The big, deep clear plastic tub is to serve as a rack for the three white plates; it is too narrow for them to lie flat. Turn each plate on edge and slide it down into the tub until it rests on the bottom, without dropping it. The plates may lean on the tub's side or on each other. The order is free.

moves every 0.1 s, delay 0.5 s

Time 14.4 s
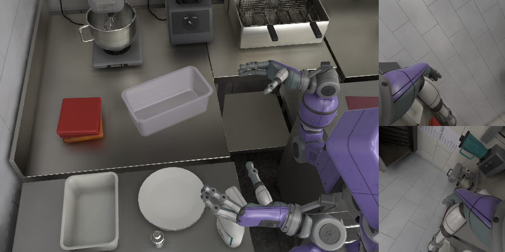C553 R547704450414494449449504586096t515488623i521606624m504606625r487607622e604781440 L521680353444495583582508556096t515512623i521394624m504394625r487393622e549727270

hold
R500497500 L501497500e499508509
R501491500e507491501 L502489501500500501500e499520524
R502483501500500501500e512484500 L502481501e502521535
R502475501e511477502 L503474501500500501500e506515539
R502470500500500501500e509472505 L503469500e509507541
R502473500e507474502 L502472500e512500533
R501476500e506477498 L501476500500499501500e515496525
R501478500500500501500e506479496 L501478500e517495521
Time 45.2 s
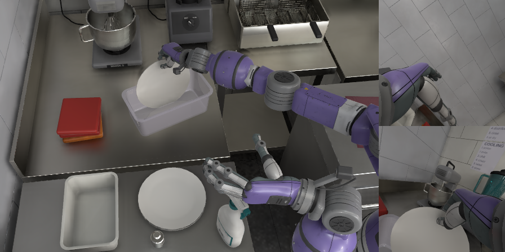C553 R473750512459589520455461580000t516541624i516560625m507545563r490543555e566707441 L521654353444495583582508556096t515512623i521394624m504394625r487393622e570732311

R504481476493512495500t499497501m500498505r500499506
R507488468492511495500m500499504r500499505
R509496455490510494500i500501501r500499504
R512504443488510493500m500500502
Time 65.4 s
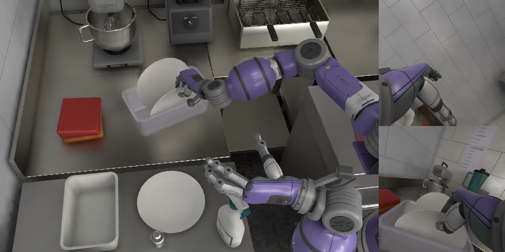C553 R490750481461588526466460585006t515532624i515562625m507543573r490540565e588693460 L521654353444495583582508556096t515512623i521394624m504394625r487393622e570732311

R499477467486511491500e480483488
R499493452482513490500e471484482
R500505444480514489500e468488478
R500516442479515489500
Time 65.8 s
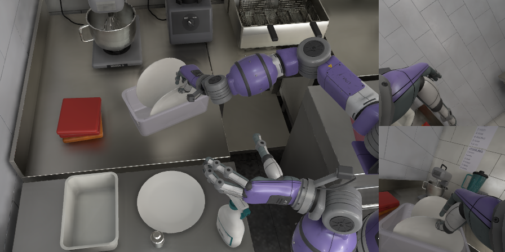C553 R490742481462589526466461586007t515532624i515562625m506544574r490540566e589692460 L521654353444495583582508556096t515512623i521394624m504394625r487393622e570732311

R501525445479516489500
R501536452480515491500
R501543460481513493500
R501550470483512496500
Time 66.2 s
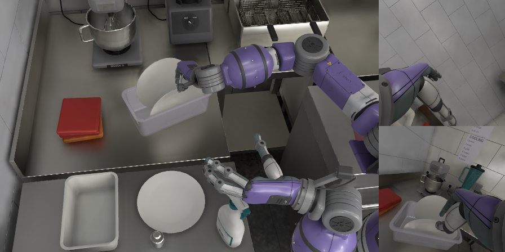C553 R490733468474596513476481595007t515532624i515562625m506544574r490540566e582686456 L521654353444495583582508556096t515512623i521394624m504394625r487393622e570732311

R501553476485511497500e489519489
R501555480486510498500e491521489
R501555482485509499500e494524491
R501548489483507501500
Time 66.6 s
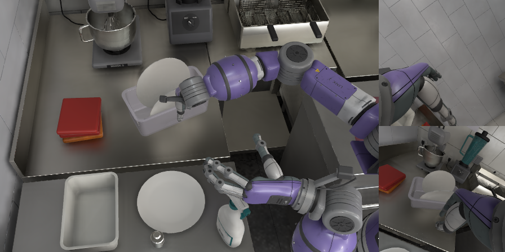C553 R491743444489599487497513599007t515532624i515562625m506544574r490540566e570687447 L521654353444495583582508556096t515512623i521394624m504394625r487393622e570732311

R502541495480506502500
R502532500478504504500
R501524503480502505500
R500517504484501505500
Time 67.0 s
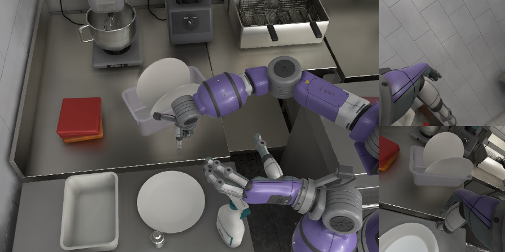C553 R491766432490594466514535593007t515532624i515562625m506544574r490540566e564695441 L521654353444495583582508556096t515512623i521394624m504394625r487393622e570732311

R500512503489501503500
R500506501495501502500
hold
hold
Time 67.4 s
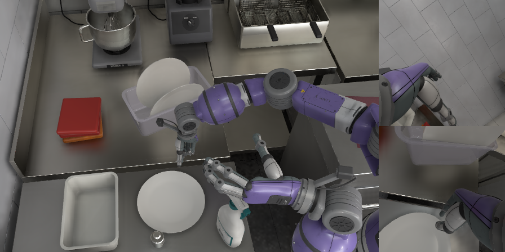C553 R492783427484580442521560577007t515532624i515562625m506544574r490540566e566706441 L521654353444495583582508556096t515512623i521394624m504394625r487393622e570732311

hold
R499509497
R498518494
R496518490
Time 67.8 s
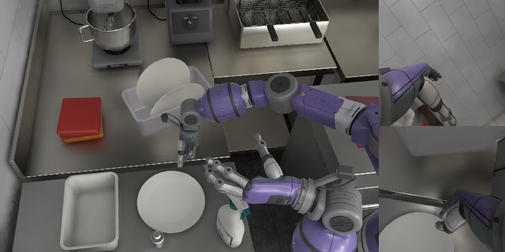C553 R491788428480569430519573566007t515532624i515562625m506544574r490540566e568711442 L521654353444495583582508556096t515512623i521394624m504394625r487393622e570732311

R496512488
R496505488500500500500
R498501491
R499500494
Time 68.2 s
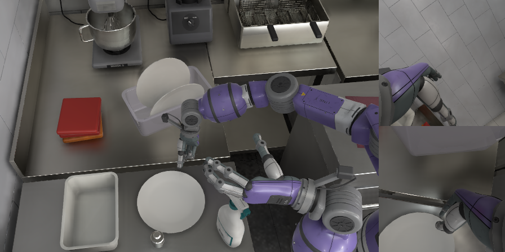C553 R491790428479568430519573566007t515532624i515562625m506544574r490540566e568711442 L521654353444495583582508556096t515512623i521394624m504394625r487393622e570732311

R499501497i500501500
hold
Ri500502501
Rt500502500i499503501
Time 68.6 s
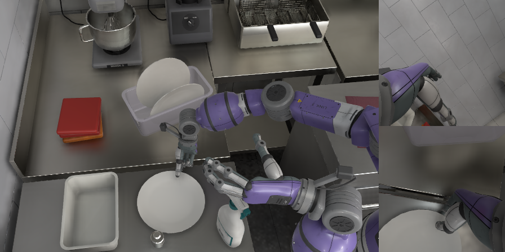C553 R490795423479568430519573566006t515532624i516561625m506544574r490540566e565715437 L521654353444495583582508556096t515512623i521394624m504394625r487393622e570732311

Rt500504500
R500501499t500504500i499502500
R500500498t500504500i500502500
R499500497t500504500
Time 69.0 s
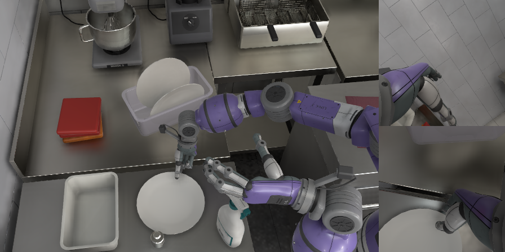C553 R489795422479568430519573566006t515532624i516562625m506544574r490540566e565715437 L521654353444495583582508556096t515512623i521394624m504394625r487393622e570732311

Rt500504500
Rt500504500
R500500498t500504500
Rt500504500
R499499499t500502499i500498500
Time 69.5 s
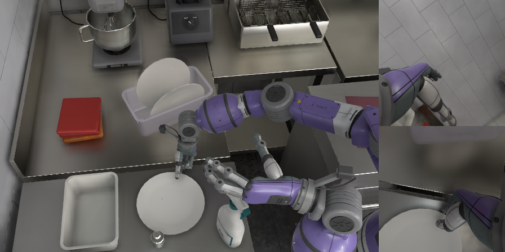C553 R489795421479568430519573566002t515536624i515562625m506544574r490540566e565715437 L521654353444495583582508556096t515512623i521394624m504394625r487393622e570732311

R499498499t501511495i502488496m500499497r500500498
R499497499t503520490i504477491m500500497r500500497
R500495499t503525486i505472486m500500497r500500497
R500492500i504474487m500500497r500500497
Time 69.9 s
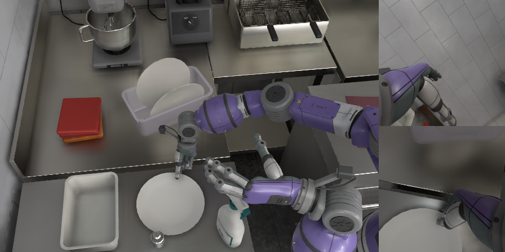C553 R489795421479568430519573566000t515541624i516563625m506544574r490540566e565715437 L521654353444495583582508556096t515512623i521394624m504394625r487393622e570732311

R500490500t503522488i504474487m500500497r500500497
R500489500m500500497r500500497
R500488500m500500497r500500497
R500489499m500500497r500501497e500491504
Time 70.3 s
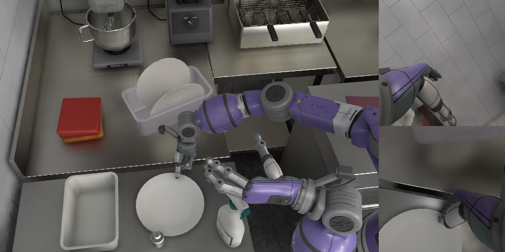C553 R489794420480568430519573566000t516547622i517559624m506544572r490540563e565714437 L521654353444495583582508556096t515512623i521394624m504394625r487393622e570732311

R500491499
Rm500500497r500501498
hold
hold
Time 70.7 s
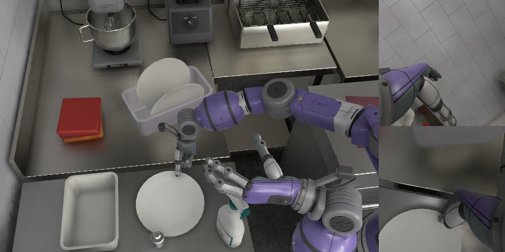C553 R489790420479568430519573566000t516547622i516559624m506544569r490540560e565712438 L521654353444495583582508556096t515512623i521394624m504394625r487393622e570732311

Rm500501498r499501499
R500498500
R500492502504500498500
R501483503510500497500
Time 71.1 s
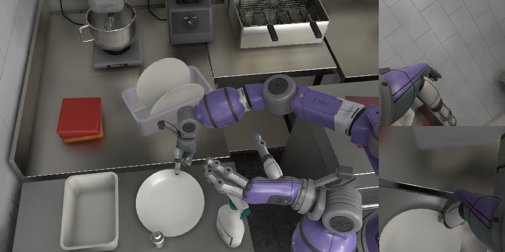C553 R489787420479568430519573566000t516547622i516559624m506544565r490541557e566710440 L521654353444495583582508556096t515512623i521394624m504394625r487393622e570732311

R502474504515500496500
R502469505519499494500
R501465502521499494500
R500465498522498495500
R498465494522496496500
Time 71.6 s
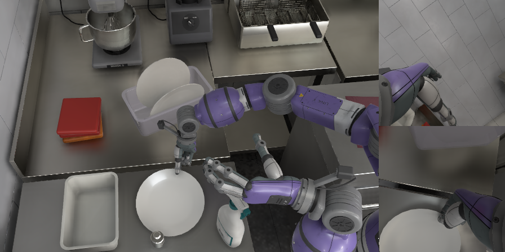C553 R489786420480570432520571567000t516547622i516559624m506545563r489542556e565709440 L521654353444495583582508556096t515512623i521394624m504394625r487393622e570732311

R497466489521495497500e485479480
R496469482521494499500
R495474477521492501500
R494479472520490502500
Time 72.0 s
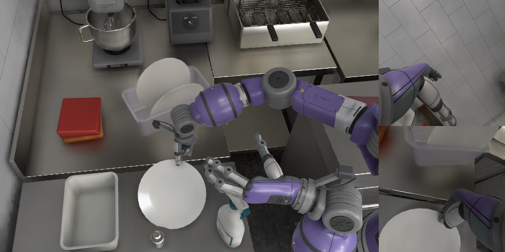C553 R490775422486587452523550583000t516547622i516559624m507545563r489542556e563701438 L521654353444495583582508556096t515512623i521394624m504394625r487393622e570732311

R493481469519490503500
R493484467519490503500
R493487465520491504500
R493491464520491506500e487497461
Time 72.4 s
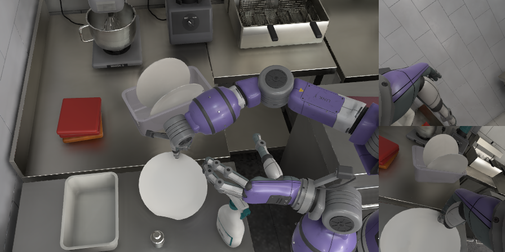C553 R489761419491598481519521596000t516547622i516559624m507545563r489542556e557692431 L521654353444495583582508556096t515512623i521394624m504394625r487393622e570732311

R493494464519491507500e489499459
R493497464518491507500e491505458
R493500465517492507500e494509458
R494503473513494506500
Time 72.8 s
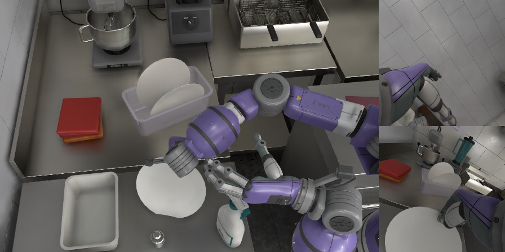C553 R486752408488599508505492600000t517547622i516559624m507545563r489542556e551689419 L521654353444495583582508556096t515512623i521394624m504394625r487393622e570732311

R495504481509496505500
R497505491505498502500
hold
R499505501
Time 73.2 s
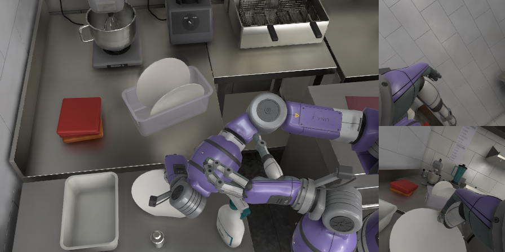C553 R482748394476591534494464593000t517547622i516559624m507545563r489542556e547688402 L521654353444495583582508556096t515512623i521394624m504394625r487393622e570732311

hold
Rt502518491i505476489r500501500
R499509502t501513494i504480492
R499513503t501510496i503484494
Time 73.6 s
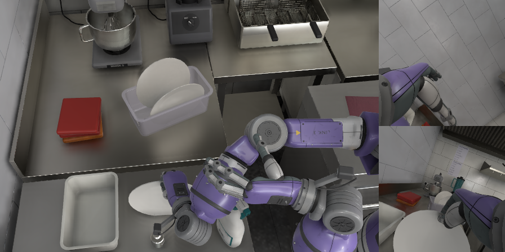C553 R480747385467583546492450586000t516548621i516559624m507545563r489542556e546692391 L521654353444495583582508556096t515512623i521394624m504394625r487393622e570732311

R499516504t500507497i502486495
R499517504t499503499i500486495
R499514503t499500500i501486495
Rt499500500i502487496
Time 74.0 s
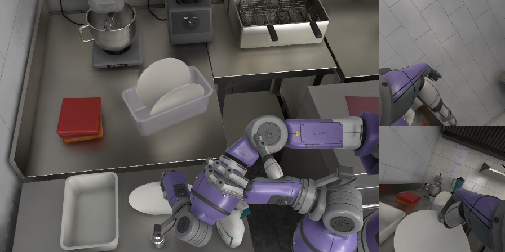C553 R480748385467583546492449586000t516548621i516559624m507545563r489543556e546692390 L521654353444495583582508556096t515512623i521394624m504394625r487393622e570732311

Ri502488496
hold
Rt500505498i502488496
Rt500507497i502486495
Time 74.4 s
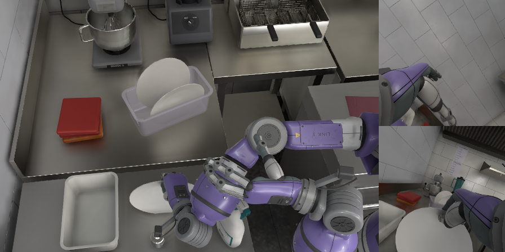C553 R481751386467582546492449586000t516550621i516562625m506545563r489543556e546694390 L521654353444495583582508556096t515512623i521394624m504394625r487393622e570732311

R499503503
R499495504
R499484506498500499500
R500469509498499500500t501509496e501476515
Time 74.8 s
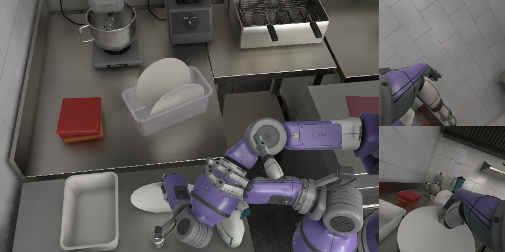C553 R481752386467583546492449586000t516547622i516560624m507545563r489543556e546694390 L521654353444495583582508556096t515512623i521394624m504394625r487393622e570732311

R501459509498499500500e503469517
R501454509t501512495i502489496e504470516
R501455509498500499500e505472516
R500454509498499499500e507472515
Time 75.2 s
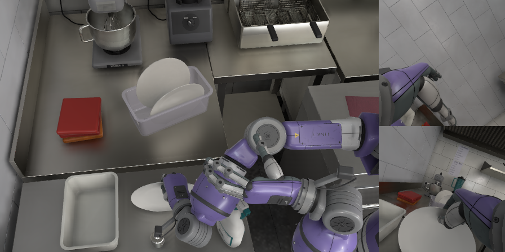C553 R480751386467583545491450586000t515546622i516559624m507545563r489543556e546694391 L521654353444495583582508556096t515512623i521394624m504394625r487393622e570732311

R500455508e508474513
R501456508499499499500e508476511
R501455509e509476510
R500453509498499500500e510476509
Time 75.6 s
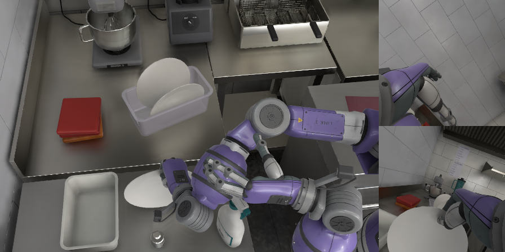C553 R480736389467584543490452587000t515544623i516557624m507545563r489543556e547683398 L521654353444495583582508556096t515512623i521394624m504394625r487393622e570732311

R500456510e510479509
R501457516498499500500e511480512
R501458523e514481517
R502463535499498500500e517483526
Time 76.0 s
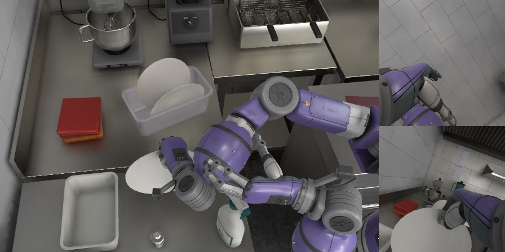C553 R481717393468586540488454588000t515544623i516558624m507545563r489543556e550672404 L521654353444495583582508556096t515512623i521394624m504394625r487393622e570732311

R502474546499497499500e518489534
R503485554e520497540
R503491559500498500500e521503542
R503495560500497500500e522503539
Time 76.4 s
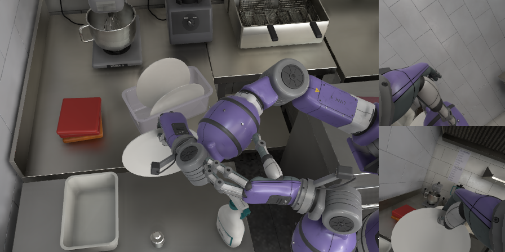C553 R481698398468587537487457589000t515544623i516557624m507545563r489543556e554662409 L521654353444495583582508556096t515512623i521394624m504394625r487393622e570732311

R503499560500497500500t502513495i501490496e522507537
R504497560500497501500e524509536
R504496561500497500500e523511532
R503497561500497500500
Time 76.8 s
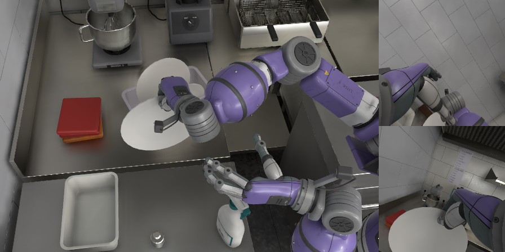C553 R482687416467588535484458590000t515544623i516557624m507545563r489543556e562658422 L521654353444495583582508556096t515512623i521394624m504394625r487393622e570732311

R503496559500498501500
R503498560500498500500
R503497559500497500500
R503500559500497501500
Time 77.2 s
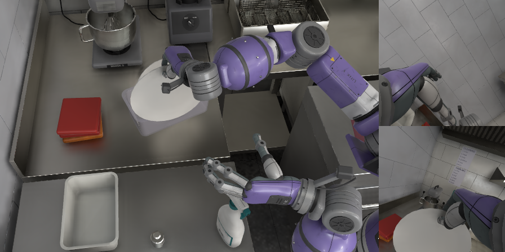C553 R483686442465588533480459589000t515545623i516558624m507545563r489543556e572660438 L521654353444495583582508556096t515512623i521394624m504394625r487393622e570732311

R503508555500497501500
R501528536500496500500
R499548518500495500500
R497554506500495500500
